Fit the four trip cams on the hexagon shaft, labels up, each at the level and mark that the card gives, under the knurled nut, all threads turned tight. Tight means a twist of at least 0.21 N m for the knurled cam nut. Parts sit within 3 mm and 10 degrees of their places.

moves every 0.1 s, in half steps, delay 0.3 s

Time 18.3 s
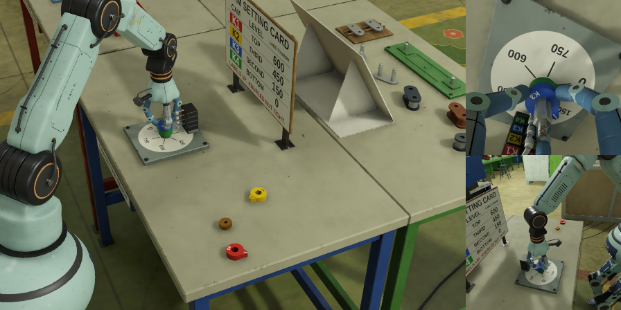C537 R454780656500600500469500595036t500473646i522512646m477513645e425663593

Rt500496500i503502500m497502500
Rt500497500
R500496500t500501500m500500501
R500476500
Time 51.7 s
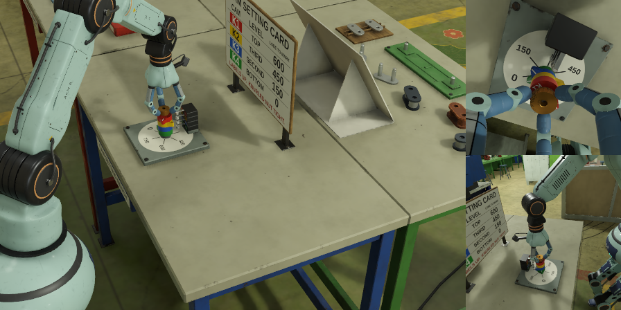C537 R454767655499600500559501420034t500475645i522512645m479513646e423658588

R500500500502384500500i502501501m497501501
R500500500500384500500
R500500500500384500500
R500500500500384500500i501501500
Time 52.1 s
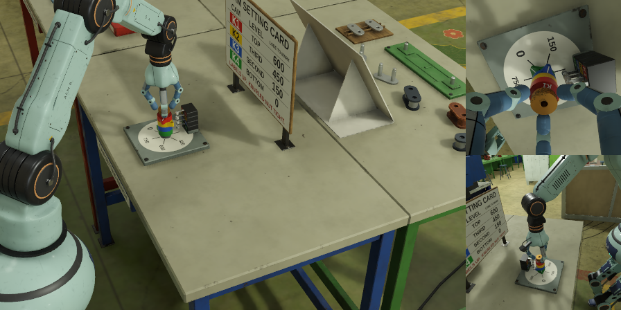C537 R454767655500600500600500495039t500472646i524514646m476514647e423658588

R500500500500382500500t500499501
R500500500500382500500
R500500500500384502500
R500500500500384502500
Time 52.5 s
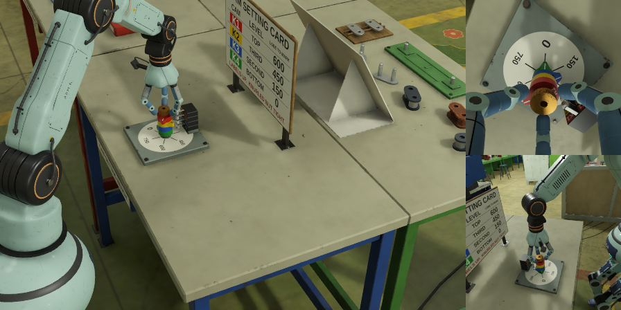C537 R454767655500600500566500575041t500472646i525514646m475514647e423658589

R500500500500382500500
R500500500500384500500
R500500500500386500500
R500500500502382500500
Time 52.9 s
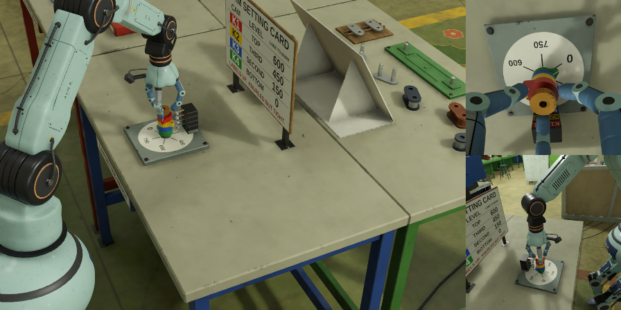C537 R454767655500600500494500600042t500471647i525515646m475514647e423658589

R500500500502384500500
R500500500500384500500
R500500500500384500500
R500500500500384500500
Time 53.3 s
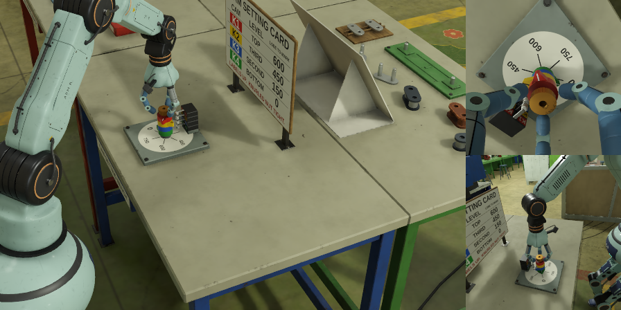C537 R454767655500600500419500558042t500471647i525515646m475514647e422658588

R500500500500384500500t500507500i495497500m506497500
R500500500502384500500t500503499i498499499m503499499
R500500500502390500500t500510496i488493496m512493495
R500500500500434500500t500506500i496498500m505497500
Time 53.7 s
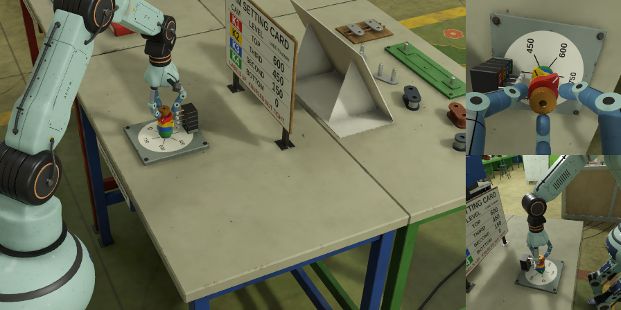C537 R454767655500600500403500474042t500471647i525515646m475514647e422658589

R500500500500478500500t500503501i498499501m502499501
Rt500503499i495497498m506498498
R500502500500500500500t500512493i484490491m517491490
R500502500500508500500t500520489i475485484m526486483
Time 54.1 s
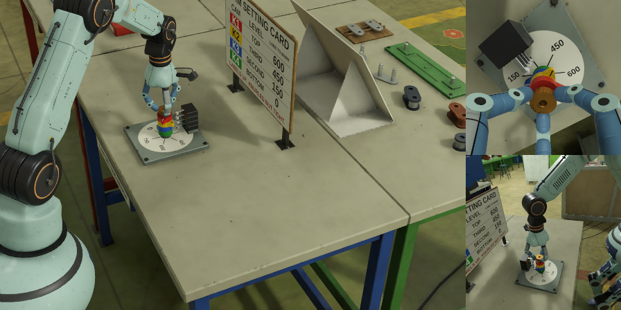C537 R454767656500600500438500422029t500478646i520512646m481511646e422658588

R500500500500550500500t500519490m524486484
R500500500500594500500
R500500500500612500500
R500500500498616500500
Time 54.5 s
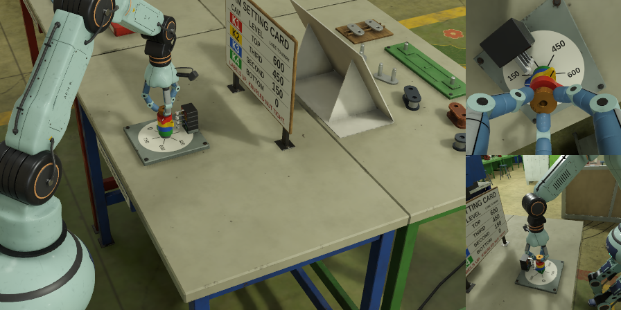C537 R454767656500600501432501427025t500479645i519511645m483510645e423658588

R500500500498616500500
R500500500500618500500
R500500498500616500500
R500500498500616500500
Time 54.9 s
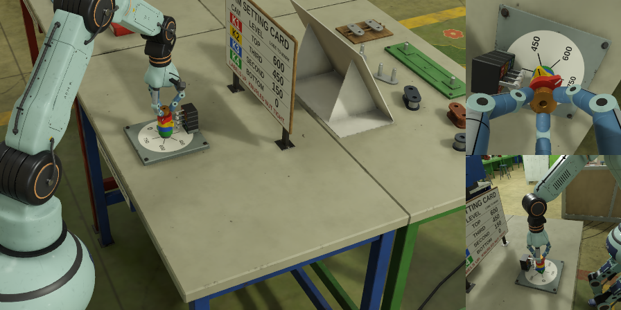C537 R454768656501600500400501502025t500479645i518510645m483510645e422658589

R500500500498618500500
R500498500498618500500
R498498500500616500500
R498500500500616500500
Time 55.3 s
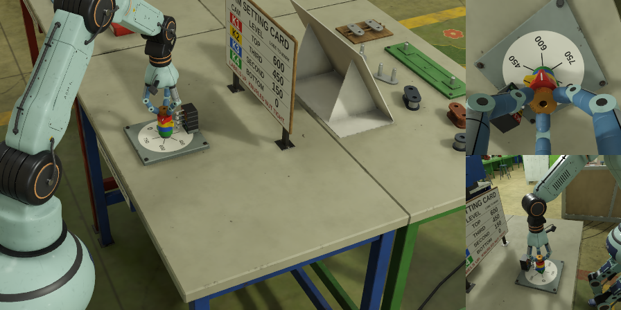C537 R454768656501600500448501586025t500479645i518511645m483510645e423658589

R500500500500616500500
R498498500500616500500
R498498500500618500500
R498500500500616500500
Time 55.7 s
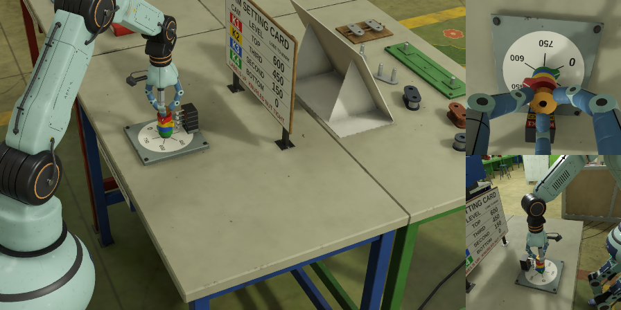C537 R454768656500600499523501597025t500479645i518511645m482510645e423658589

R498500500500616500500
R498498500500616500500
R500500500498616500500
R500500502498618500500
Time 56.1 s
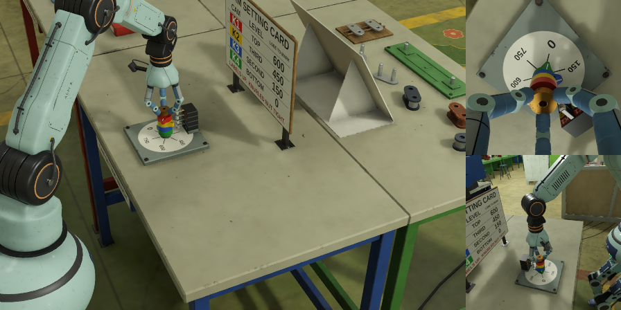C537 R454768655500600500595500533025t500479645i518511645m482510645e423658589

R498498502500618500500i478486486m524488486
R498500500500616498500
R500500500500616498500
R500500502500616500500t500514494i482490490m518490490
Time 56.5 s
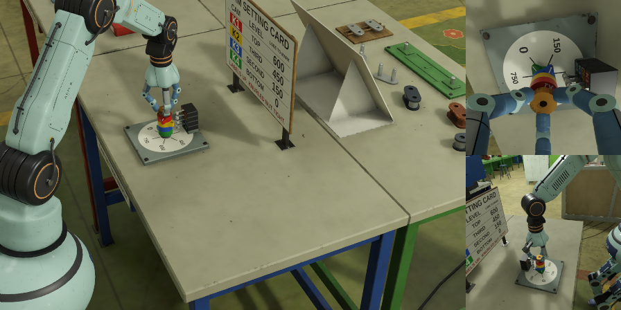C537 R454768655499600500590500456025t500479645i518511645m482510645e423658589

R500500502500616500500t500505498i493496497m506496497
R500500500500600500500t500499500i501500500m499500500
R500500500500518500500t500497500i502501500m497501500
R500500500500430500500t500496500i503502500m497502500
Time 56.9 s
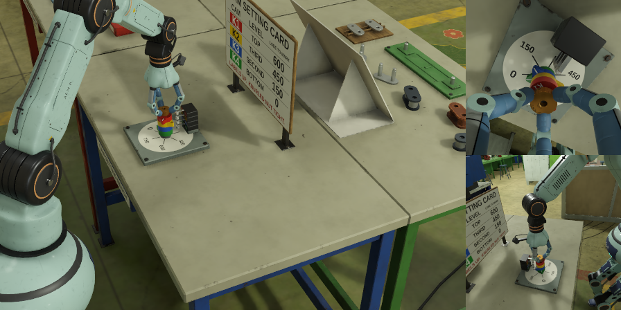C537 R454768655500600501512501401026t500479645i519511645m482511645e423658589

R500500500500390500500
R500500500500384500500m499501500
R500500500500384500500t500498500i502501500m497501500
R500500500500384500500t500498501i502501501m497501501
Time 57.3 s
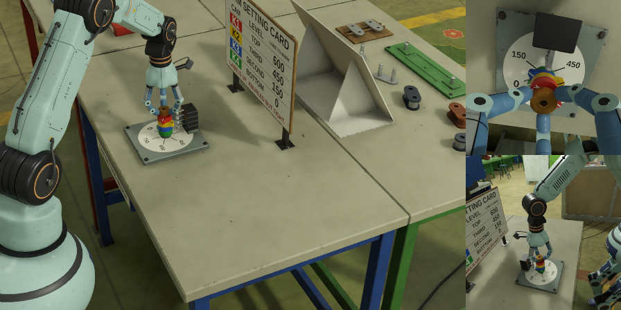C537 R454768655500600501529501404032t500475645i521512645m480512645e423658589

R500500500500382502500t500497501i502501501m497502501
R500500500500382502500i502501501m498501501
R502500500502386500500
R500500500502384500500
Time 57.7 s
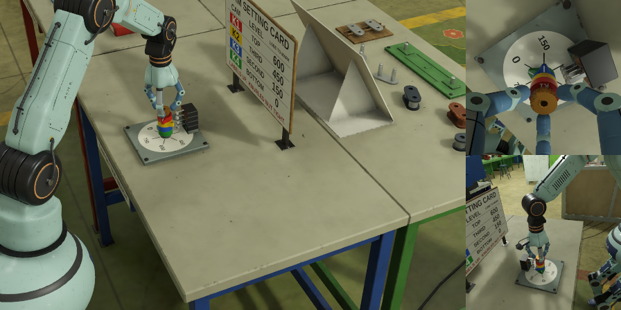C537 R454768655500600500597500474039t500472646i524514646m477514646e423658589

R500500500500384500500
R500500500500384500500
R500500500500382500500m499501500
R500500500500384500500
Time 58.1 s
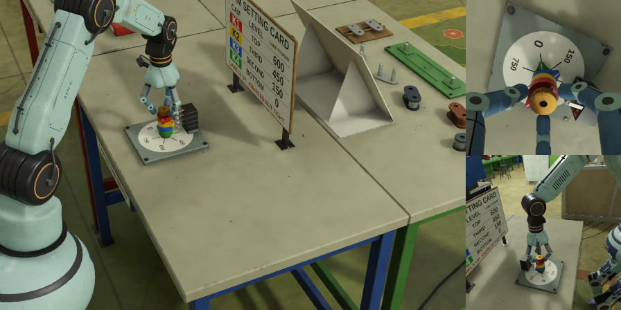C537 R454768655500600500587500549041t500471646i525514646m476514646e423658589

R500500500500384500500
R500500500500384502500
R500500500500384502500
R500500500500384500500
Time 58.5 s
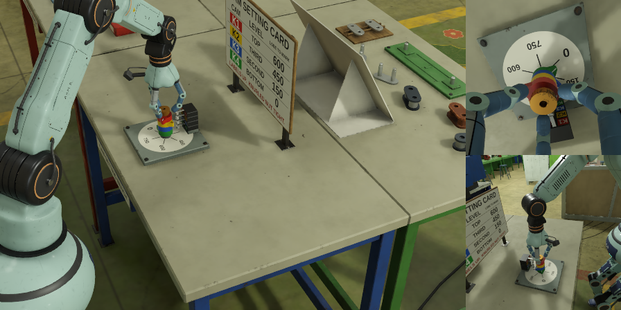C537 R454768655500600500517500599041t500471646i525514646m475515646e423658589

R500500500502384500500
R500500500502384500500
R500500500500384500500
R500500500500382500500
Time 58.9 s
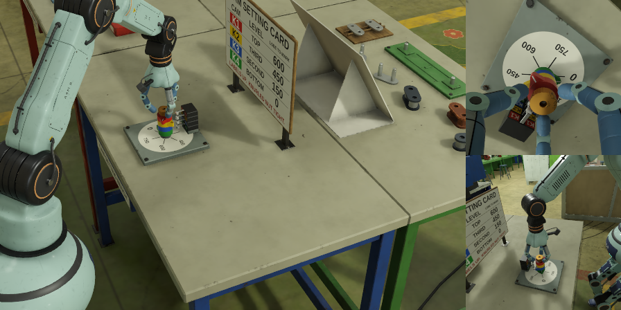C537 R454768655500600500434500575042t500471646i525514646m475515646e423658589

R500500500500384500500
R500500500502384500500t500505500i495498500m505497500
R500500500502384500500t500503500i498499500m502499500
R500500500500392500500t500509497i489494496m511493496
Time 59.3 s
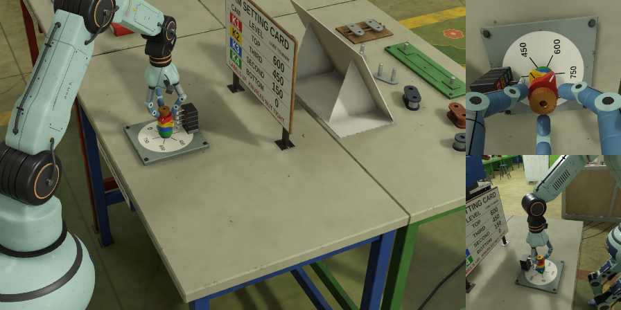C537 R454768655500600500401500484042t500471646i525514646m475515646e423658589

R500500500500432500500t500505500i496498500m504497500
Rt500503501
Rt500503499i496497498m504498498
R500502500500500500500t500511494i485490491m516492491
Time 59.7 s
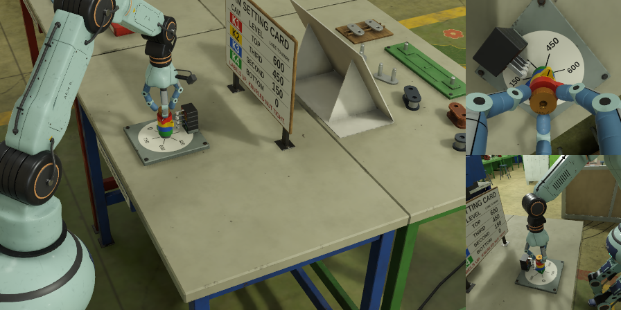C537 R454768655500600500437500422029t500477645i519512645m481511645e423658589

Rt500519489i476485484m525487484
R500500500500508500500t500519490i476485485
R500498500500550500500
R500498500500594500500
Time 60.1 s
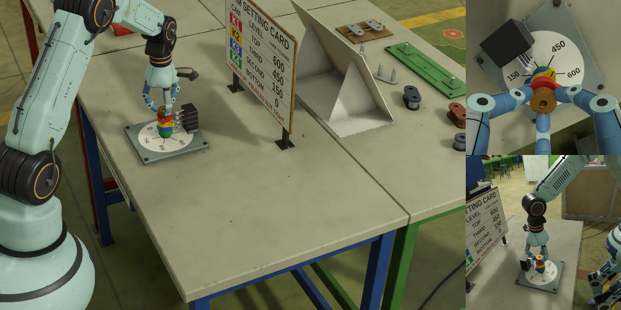C537 R454768655500600500438500422027t500478645i518511645m482510645e423658589

R500498500500612500500m522486486
R500498500498614500500
R500498500498616500500
R500498500500616500500
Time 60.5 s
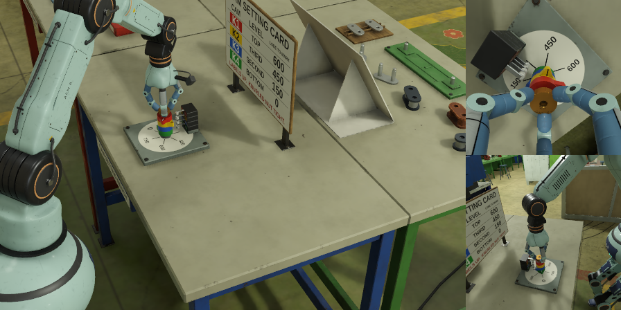C537 R454768656500600501409500460025t500479645i519509645m483511644e423658589

R500498498500618500500
R500498498498616500500i475489485
R500498500498616500500
R498498500500618500500m521485486
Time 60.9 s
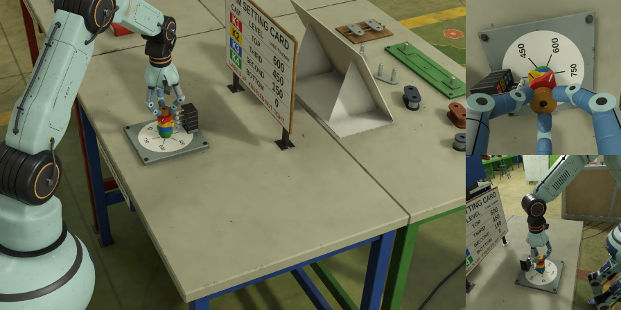C537 R454768656500600500417500555025t500479645i519509645m483511644e423658589

R498498498500616500500
R498498500500616500500
R498498500500616500500
R498498500500616500500
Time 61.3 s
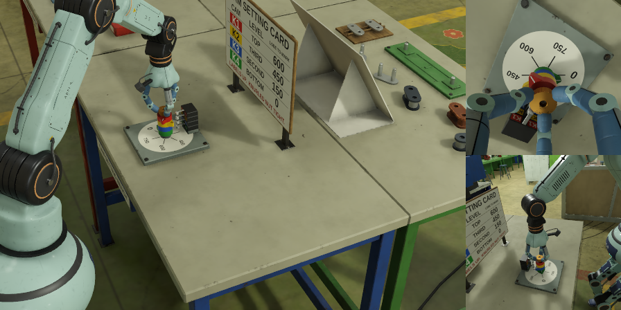C537 R454768656500600500479500598025t500479645i519510645m483511644e423658589

R498498500498616500500
R498498500498618500500
R498498500500618500500i475489485m521484486
R498498500500616500500
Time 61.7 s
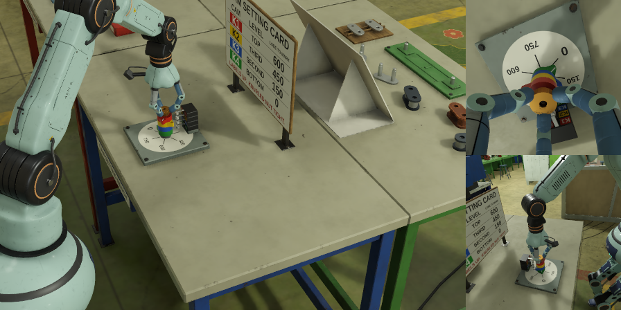C537 R454768655500600500563500578025t500479645i518510645m483511645e423658589

R498498500500616500500
R500498500500616500500
R500498500500618500500
R498498500500616500500
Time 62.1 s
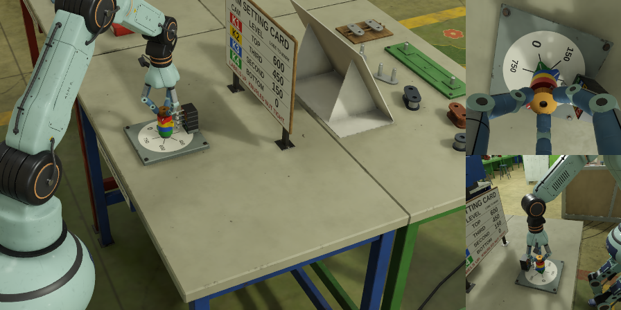C537 R454768655499600500600501500025t500479645i518510645m483510645e423658589

R498496500498618500500
R500496502498616500500t500514494i481491490m516488491
R500498502500616498500t500505498i493497497m506496497
R500498500500600498500t500499500i501500500m499500500
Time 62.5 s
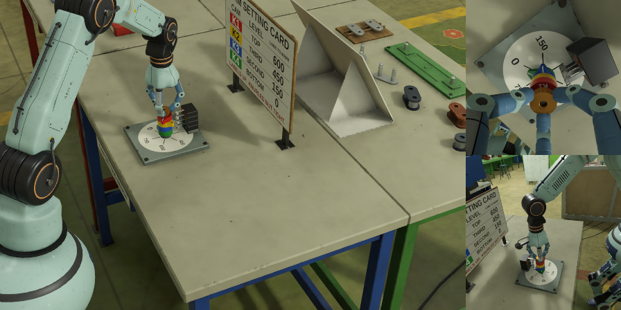C537 R454768655499600501563501422025t500479645i518510645m483510645e423658589

R500498500500518500500t500497500i503501500m498501500
R500498500500430500500t500497500i502502500m497501500
R500498500500392500500
R500500500500386500500
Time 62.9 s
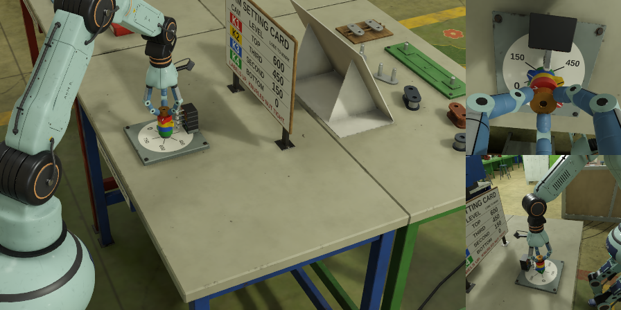C537 R454768655500600501500501400030t500477645i520511645m480512646e423658589

R500502500500386500500t500498500i502501500m498501500
R500502500500384500500t500497501i503502501m497502501
R500500500500384502500t500497501i503502501
R500500500500384502500
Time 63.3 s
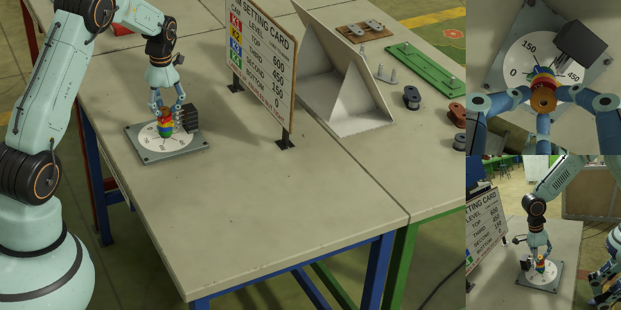C537 R454768655500600500575500434034t500475645i521513645m478512645e423658589

R500500500502386500500i502501501m498501501
R500500500502384500500t500499500
R500500500500384500500
R500500500500384500500
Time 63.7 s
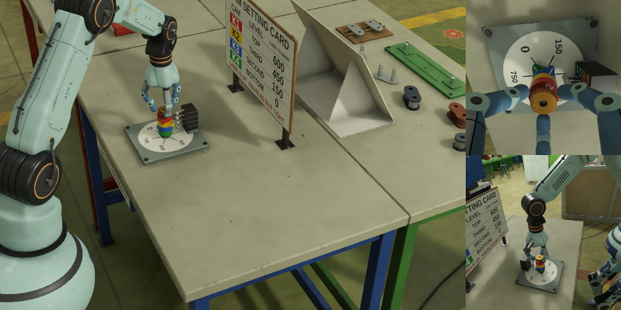C537 R454768656500600500599500516040t500472646i524514646m476514646e423658589

R500500500500384500500
R500500500500386500500
R500500500500384500500
R500500500500384500500
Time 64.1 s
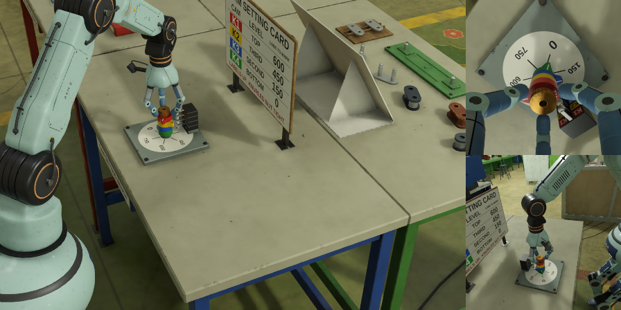C537 R454768655500600500550500587042t500471646i525515647m475514647e423658589

R500500500500384500500
R500500500500386500500
R500500500500384500500
R500500500500384500500
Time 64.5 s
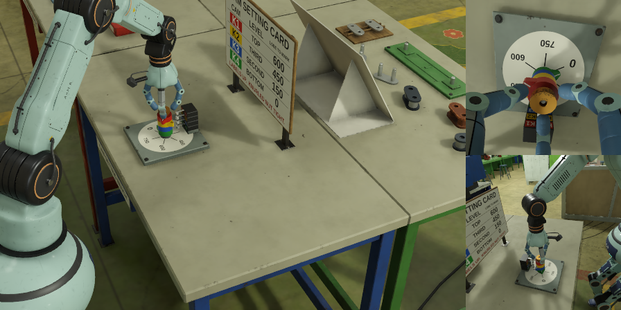C537 R454768655501600500475500597042t500471646i525515647m475514647e423658589

R500500500500386500500
R500500500500386500500t500505501i495497500m506497500
R500500500500384500500t500503500i497498499m503498499
R500500500500392500500t500509497i488493495m513493495
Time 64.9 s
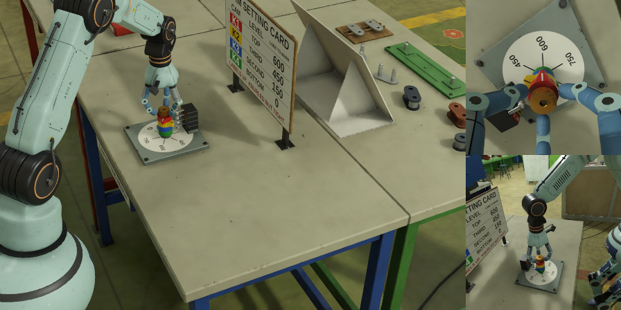C537 R454768656501600500406501533042t500471646i525515647m475514647e423658589

R500500500500432500500t500506500i496497500m505497500
Rt500503501i498499501
Rt500502499i496497498m505498498
Rt500511494i484490491m516491491
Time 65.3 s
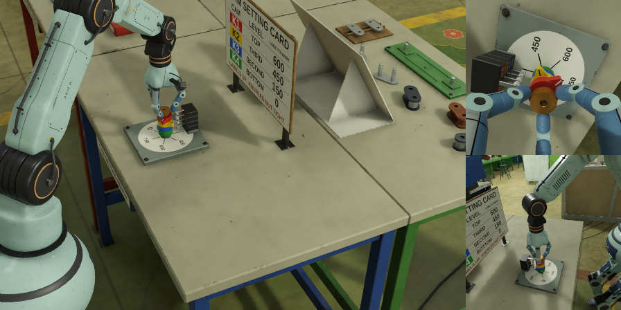C537 R454768656501600500407501464028t500477645i519511645m481511645e423658589

R500502500500508500500t500519489i476485484m525486483
R500500500500542500500t500519490i476486485m525487484
R500498500500580500500
R500498500500596500500i476487485
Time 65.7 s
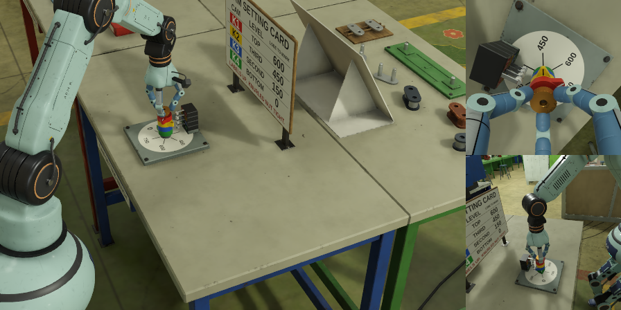C537 R454768656501600500408501461026t500479645i518511645m482510646e423658589

R500498498500600500500m523486485
R500498498500602500500
R500498500500600500500
R500498500500600500500
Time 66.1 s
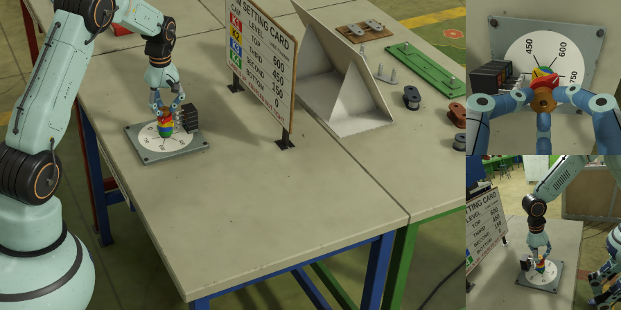C537 R454768656501600500404501529025t500479645i518510645m483510645e423658589

R498498500500600500500
R498498500500600500500
R500498500500600500500
R500498500500600500500
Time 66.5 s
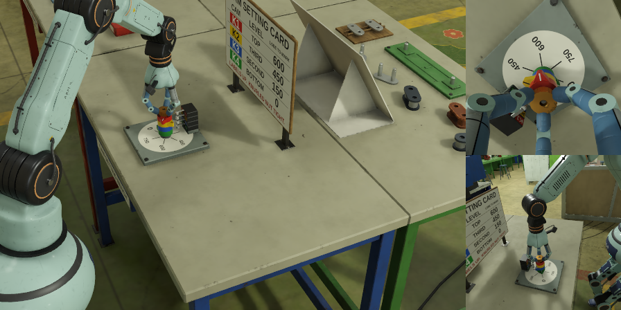C537 R454768656501600500443500582025t500479645i518510645m483510645e423658589

R498498500500600500500
R498498500500600500500i475488485
R498498500500596502500
R498498500500578502500
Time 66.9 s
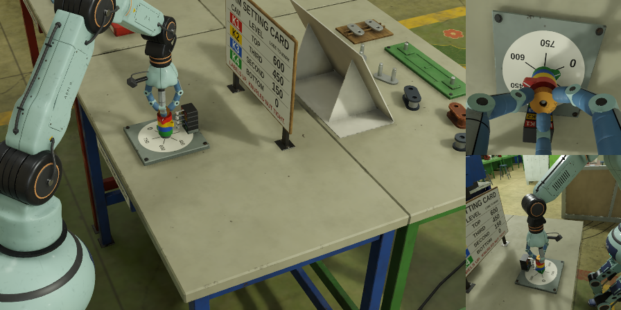C537 R454768655501600500525500597025t500479645i518510645m483510645e423658589

R498498500500560500500
R498498500500550500500
R498498500500548500500
R498498502498548500500
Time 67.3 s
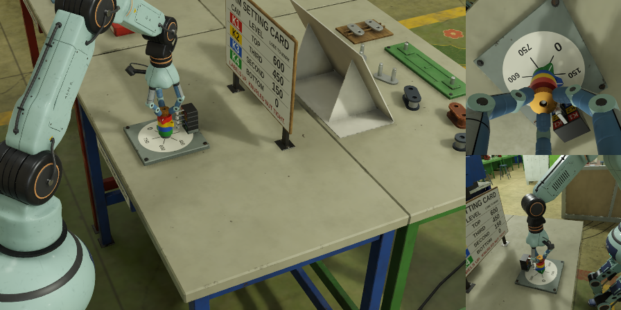C537 R454768655500600500576500565025t500479645i518510645m483510645e423658589

R498496502498548500500
R500496500500548500500
R500498500500548500500
R498498502500550500500
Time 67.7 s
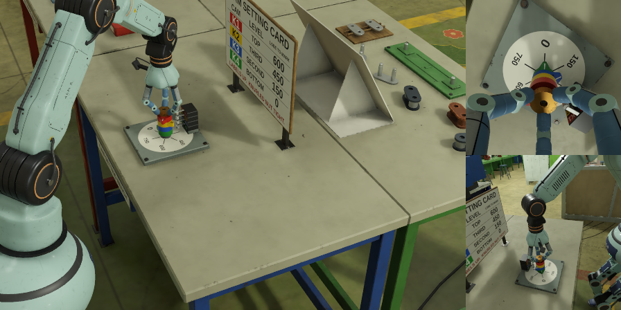C537 R454768655499600499594501533025t500480645i518510645m483511645e423659589

R498496502500550500500i474490485m522484485
R500496502500548500500
R500498502500546498500
R500498502500536498500
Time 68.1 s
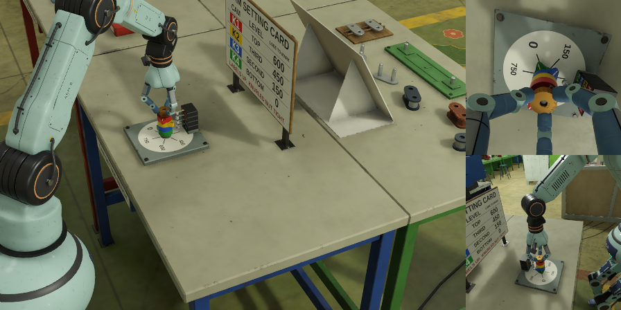C537 R454768655499600500600501496025t500480645i519509645m484512645e423658589

R500496502500524500500t500517492i473492485m521482485
R500498502500518500500
R500498500500516500500i472493484m520480484
R500496500500516500500
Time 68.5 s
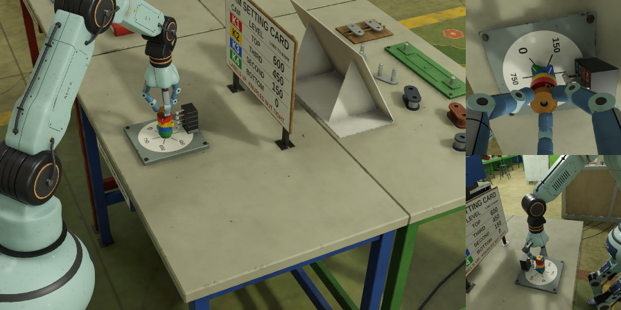C537 R454768655500600500595500470025t500480645i519508645m485513645e423658589

R500500500500496500500i471494484m520479484
hold
hold
hold
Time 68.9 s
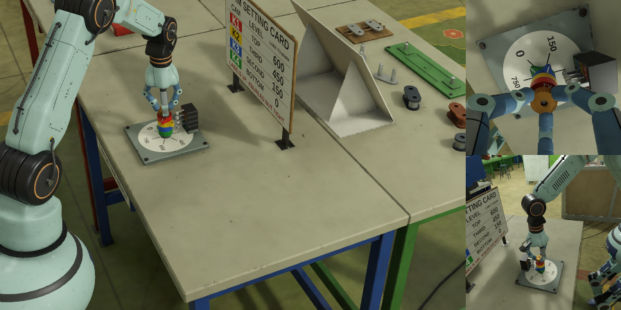C537 R454768655499600500593500462025t500480645i519508645m485513645e423658589

Ri472495484m520479484
Rt500510496i485495493m512489493
Rt500501500i498500500m501499500
R498492500t500498500i502501500m499501500
R500476500t500496500i503502500m497501500
R502452498500500498500t500499499i499500499m500499499
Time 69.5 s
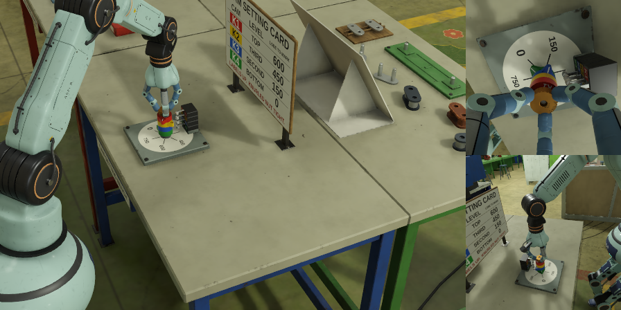C537 R454768655500600500594500467027t500479646i520509645m483513646e423658589

R505430492t500495500i503503500m495502500
R512424481t500483501i514510501m483508501
R526432463t500482501i515510501m482508501
R538444444i512508501
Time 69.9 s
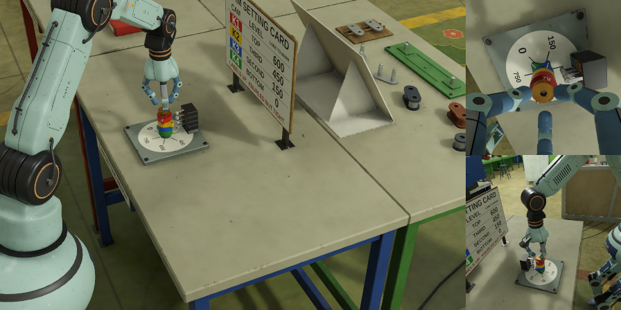C537 R454758655501600500594500467031t500476645i521510645m482513645e421654585

R548460433m493503500
R550474429t500498500i503502500
R550484431
R540492442i501501500
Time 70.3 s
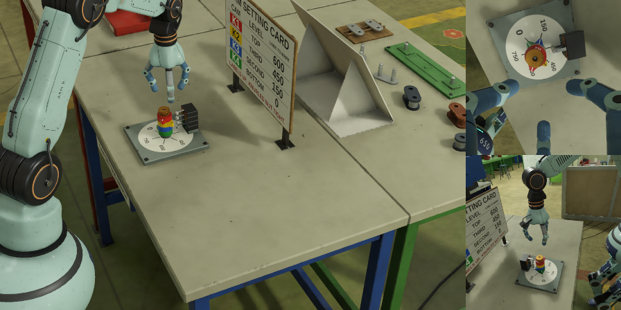C537 R463745641500600500594500467067t500458646i536520646m464521646e420648575

R526496461
R516498478
hold
hold
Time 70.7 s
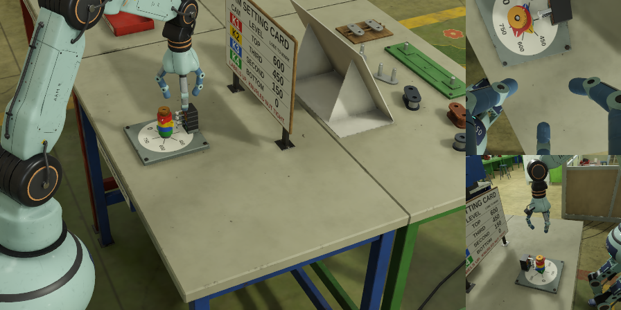C537 R471743631500600500594500466069t500458646i537521646m463521646e421645568

R500500500
hold
hold
hold
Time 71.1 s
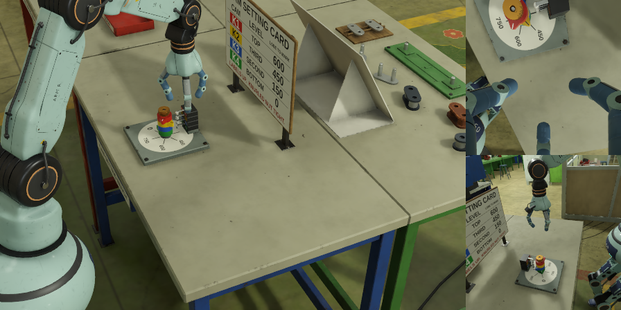C537 R471743630500600500594500467069t500458646i537521646m463521646e421645567

hold
hold
hold
hold
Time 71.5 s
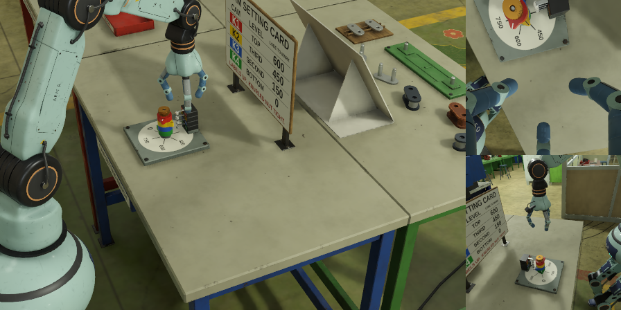C537 R471743629500600500594499467069t500458646i537521646m463521646e421645567

hold
hold
hold
hold
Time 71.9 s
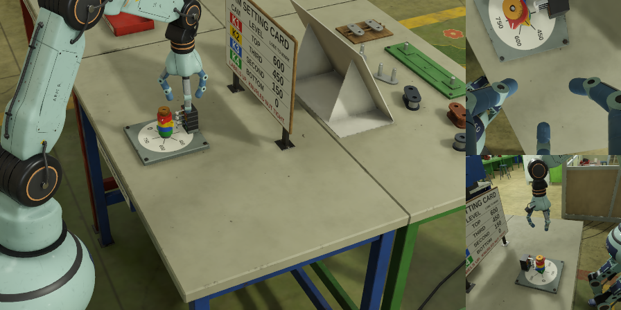C537 R471743629500600500594499467069t500458646i537521646m463521646e421645567

done
